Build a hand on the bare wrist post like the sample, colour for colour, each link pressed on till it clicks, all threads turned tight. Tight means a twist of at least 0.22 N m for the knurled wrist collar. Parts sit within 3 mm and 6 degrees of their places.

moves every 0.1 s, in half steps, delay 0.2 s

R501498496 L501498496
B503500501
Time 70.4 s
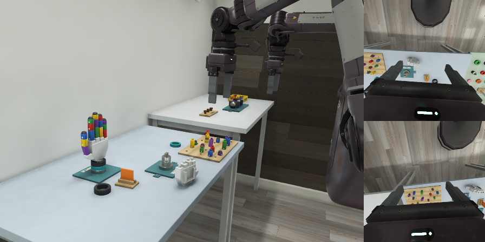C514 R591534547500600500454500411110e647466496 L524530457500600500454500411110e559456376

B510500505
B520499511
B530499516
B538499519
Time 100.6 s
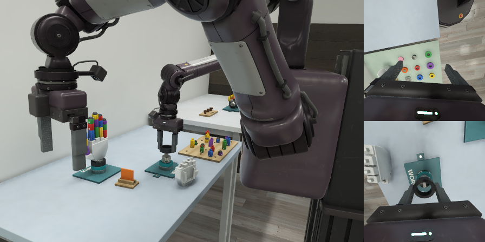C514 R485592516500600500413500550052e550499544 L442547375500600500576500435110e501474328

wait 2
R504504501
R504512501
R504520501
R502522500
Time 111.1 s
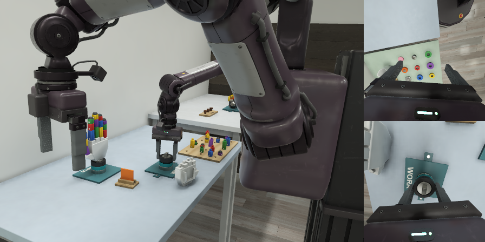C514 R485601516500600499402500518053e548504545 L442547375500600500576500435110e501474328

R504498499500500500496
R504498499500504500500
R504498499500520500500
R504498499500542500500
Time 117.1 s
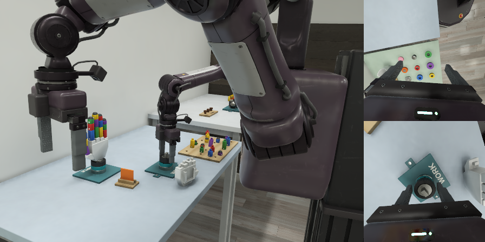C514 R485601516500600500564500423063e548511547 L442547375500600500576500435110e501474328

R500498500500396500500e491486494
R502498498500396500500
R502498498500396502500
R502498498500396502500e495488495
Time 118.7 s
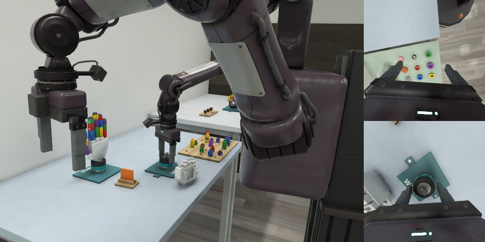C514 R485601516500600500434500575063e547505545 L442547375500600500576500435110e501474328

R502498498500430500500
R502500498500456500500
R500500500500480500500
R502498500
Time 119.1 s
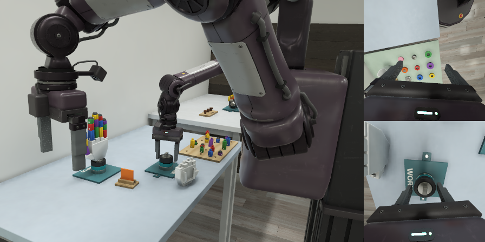C514 R485601516500600500403500523063e547504544 L442547375500600500576500435110e501474328

hold
R502498498500502500496
hold
hold
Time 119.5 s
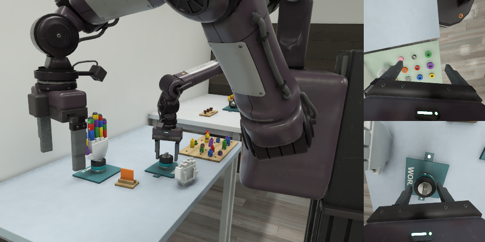C514 R485601516500600500402500519063e547503544 L442547375500600500576500435110e501474328

R502500500500500500496
R502500500500500500496
R502498498500500500496
R502498498500500500496
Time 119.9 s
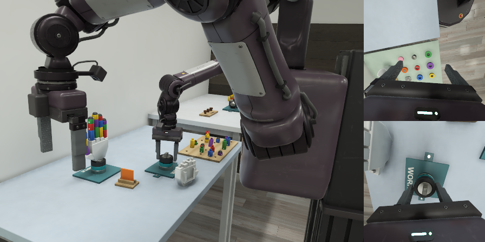C514 R485601516500600500402500519055e547503544 L442547375500600500576500435110e501474328

R504498499500500500496
hold
R504498499500500500496
R504498499500512500500
R504498499500532500500
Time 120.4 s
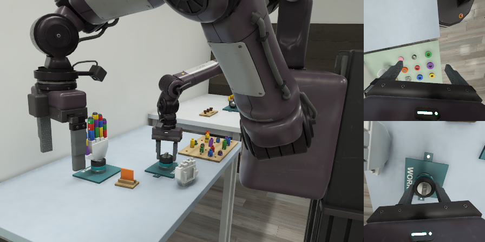C514 R485602516500600500402500519052e547503544 L442547375500600500576500435110e501474328

R504498499500558500500
R502498498500584500500
R502498498500600500500e496508501
R502498498500604500500
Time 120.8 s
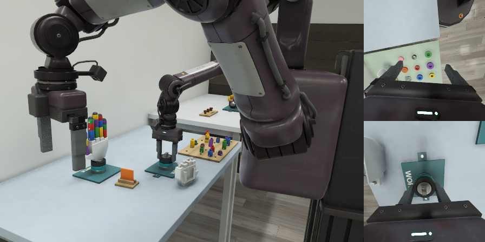C514 R485602516500600500413500549052e547505545 L442547375500600500576500435110e501474328

R502498500500604500500
R502498500500604500500
R502498502500606500500e494506499
R502498502500604498500
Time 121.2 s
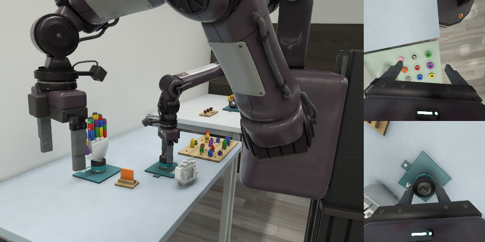C514 R485602515500600499474501596052e548507546 L442547375500600500576500435110e501474328

R502498502500604498500
R501498504500604500500
R501498504502604500500e496504499
R501498506502604500500
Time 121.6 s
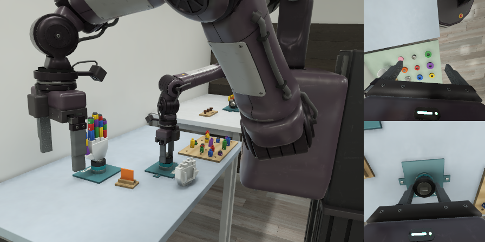C514 R485602515500600499550500587052e548509546 L442547374500600500576500435110e501474328

R501498506502606500500
R503498507502606500500
R503498507500604498500e494502499
R505498507500604498500
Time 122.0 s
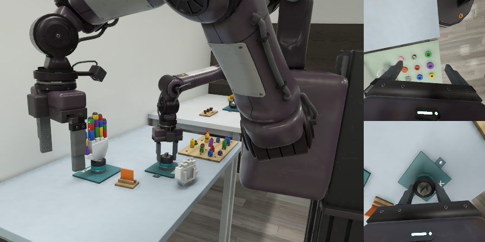C514 R485602515500600499597500525052e548511547 L442547374500600500576500435110e501474328

R505498507502606498500e495492497
R506498508502606498500
R506498508502604498500e496500499
R507498506500604498500e494502499
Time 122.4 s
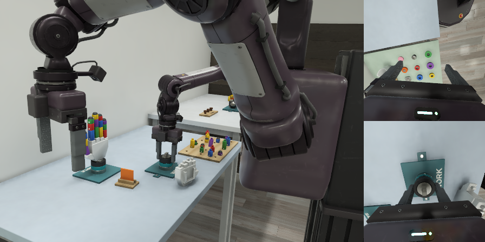C514 R484602515499600499586500449052e548512547 L442548374500600500576500435110e501474328

R507498506500604498500e493492496
R507498504500604498506e495490497
R507498504500594498500e493496496
R507498504498572498500
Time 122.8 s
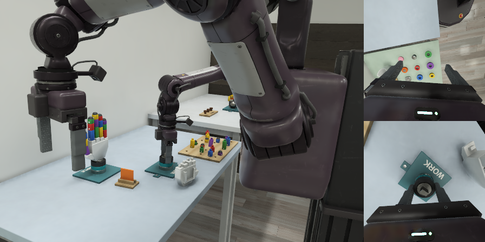C514 R484602515499600500524500403052e548512547 L442547375500600500576500435110e501474328

R507498504498544498500
R508498502498520498500
hold
hold
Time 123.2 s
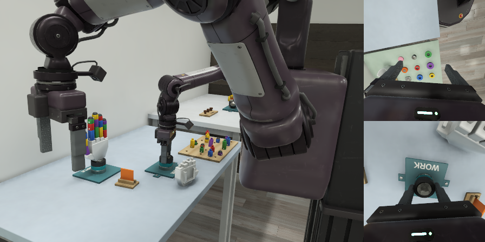C514 R484602515499600500478500402052e548512547 L442547375500600500576500435110e501474328

hold
hold
R502498500500500500500
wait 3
R502498500
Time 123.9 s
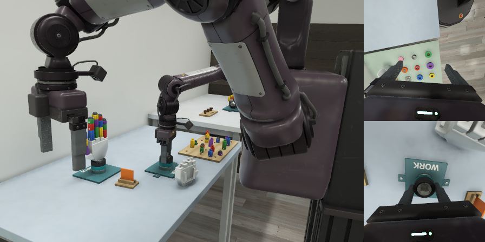C514 R484602515499600500476500403052e548512547 L442547375500600500576500435110e501474328

hold
hold
hold
R502498500500500500511
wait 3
R502500498500494500500
R506500499498474498500
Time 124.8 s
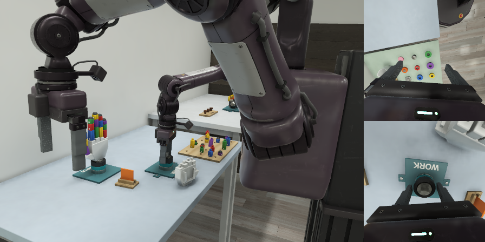C514 R484602516499600500476500403063e548512547 L442547375500600500576500435110e501474328

R508498500498452498500
R506498501500426500500
R504498501500408500500e497490497
R502498500500400500500
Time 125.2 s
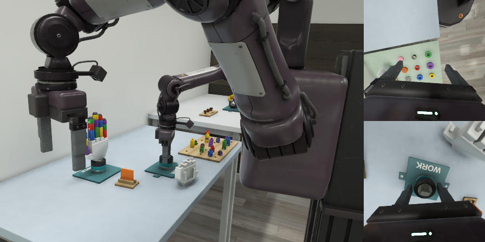C514 R485602516500600499495499400063e548512547 L442547375500600500576500435110e501474328

R500498498500398502500
R500498498500398502500e493488494
R502498500502398500500
R502498498502396500500
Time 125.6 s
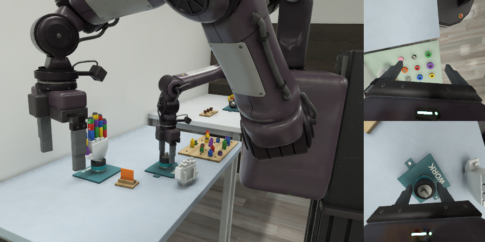C514 R485602516500600499564499423063e548510547 L442547375500600500576500435110e501474328

R502500498500398500500e497488497
R502498498500398500500
R502498500500398500500
R500498500500398500500e493488494
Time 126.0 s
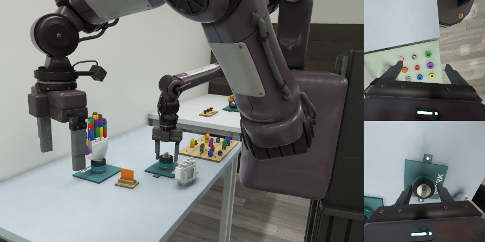C514 R485602516500600500599500490063e548508546 L442547375500600500576500435110e501474328

R502500500500398500500
R502498498500398502500
R502498498498398502500
R502498500500398500500
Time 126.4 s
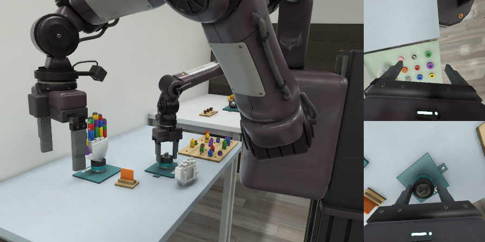C514 R485602516500600500578500563063e547505545 L442547375500600500576500435110e501474328

R502498500500398500500
R500500498500398500500
R500500498500396500500e496506501
R502498500500398502500
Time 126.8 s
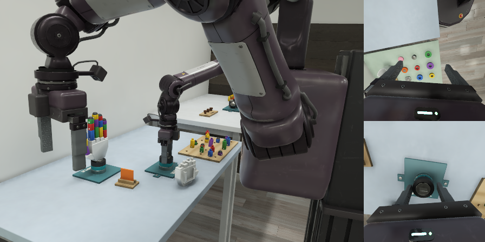C514 R485602516500600500512500599063e547504545 L442547375500600500576500435110e501474328

R502498500500398502500
R502498498500398500500
R502498498500398500500e496506501
R502498500500398500500
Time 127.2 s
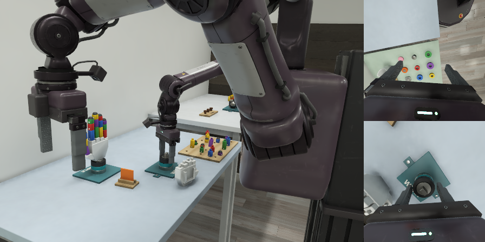C514 R485602516500600500438500578063e548504545 L442547375500600500576500435110e501474328

R502500500500404500500
R500500498500420500500
R502498498500444500500
R502498500500472500500
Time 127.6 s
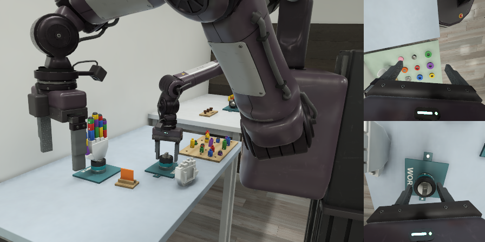C514 R485602516500600500401500514063e547504545 L442547375500600500576500435110e501474328

hold
hold
R502498498500500500496
hold
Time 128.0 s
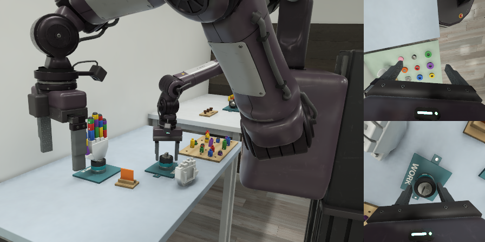C514 R485602516501600500401501488063e547504544 L442547375500600500576500435110e501474328

hold
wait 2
R502500500500500502496
hold
R502498498500500500496
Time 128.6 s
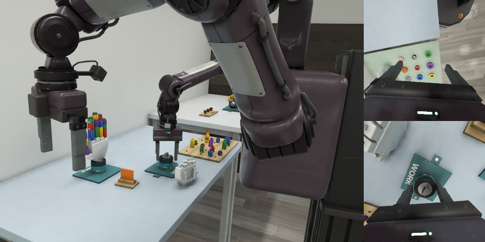C514 R485602516500600500401500488055e547504544 L442547375500600500576500435110e501474328

hold
R506498499500500500496
hold
R506498499500500500496
R506498499500506500500
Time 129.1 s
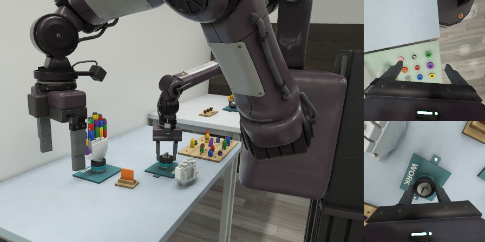C514 R484602516500600500401500488052e547504545 L442547375500600500576500435110e501474328

R506498499500524500500
R504498499500548500500
R504498499500576498500
R504498499500596498500e496506501
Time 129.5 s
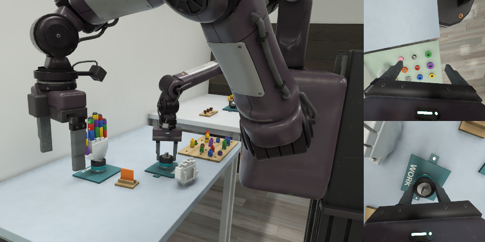C514 R485602516500600500400500501052e547504545 L442547375500600500576500435110e501474328

R504498499500602498500
R504498501500604498500
R504498501500604498500
R504498501500604500500e498508502
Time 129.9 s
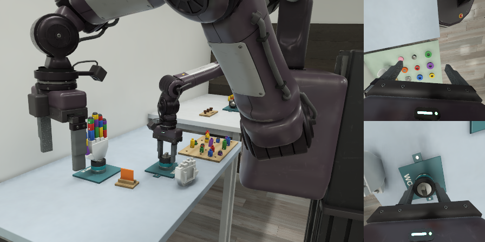C514 R485602516500600500425500566052e548506545 L442547375500600500576500435110e501474328

R502498500500604500500
R502498502498606500500
R502498502498604500500e496506499
R502498502500604500500
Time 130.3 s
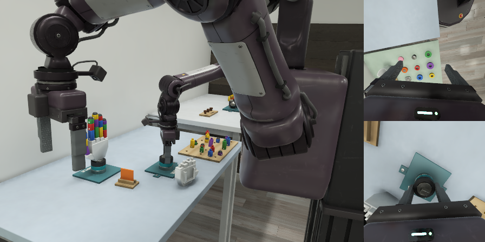C514 R485602515500600500494500600052e548509546 L442547375500600500576500435110e501474328

R501498504500604500500
R501498504500604500500
R503498505500606500500e500506502
R503498505500606500500
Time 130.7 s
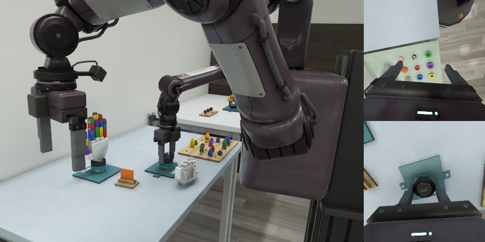C514 R485602515500600500566500575052e548511547 L442547374500600500576500435110e501474328

R503498505500604500500e498498500
R503498507500604500500e497490497
R505498507500606500500
R505498507500606498500
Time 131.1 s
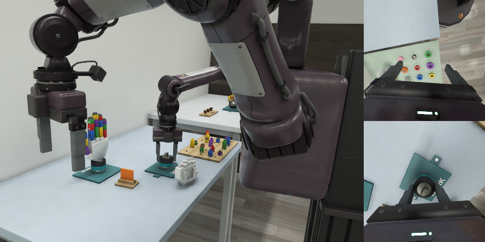C514 R485602515500600500600500505052e548512547 L442547374500600500576500435110e501474328

R507498506500604498500e496504499
R507498506500604498500e493496496
R507498506500604498500e495490497
R507498506500600498500e493494496
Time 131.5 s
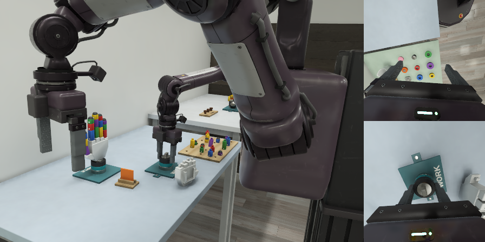C514 R484602515499600499574500432052e548513547 L442548375500600500576500435110e501474328

R507498504500580498500e496500499
R509498504498560498500e496504499
R509498504498550498500e496502499
R509498504498544498500
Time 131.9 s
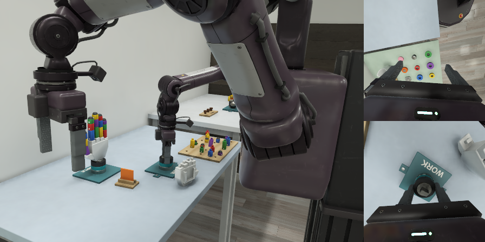C514 R484602515499600500516500401052e548512547 L442548375500600500576500435110e501474328

R509498504498536498500
R510498502498530498500
R508498502498524498500
R508498502500520498500
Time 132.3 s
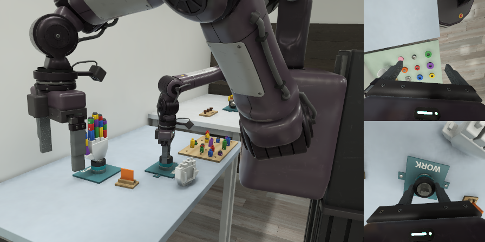C514 R484602515499600500486500401052e548512547 L442547375500600500576500435110e501474328

R505498503
hold
hold
R502500500500500500500
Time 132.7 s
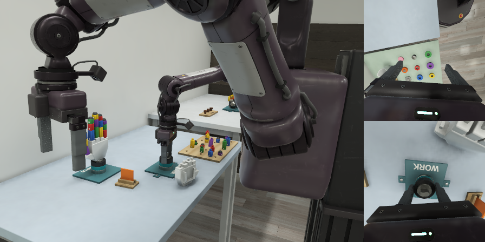C514 R485602515500600500475500403053e548513547 L442547375500600500576500435110e501474328

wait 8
R502498500500500500511
hold
hold
hold
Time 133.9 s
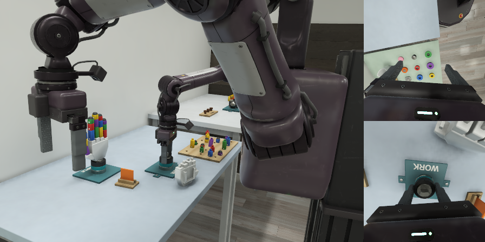C514 R485602515500600500475500403053e548513547 L442547375500600500576500435110e501474328

hold
R500500498
hold
hold
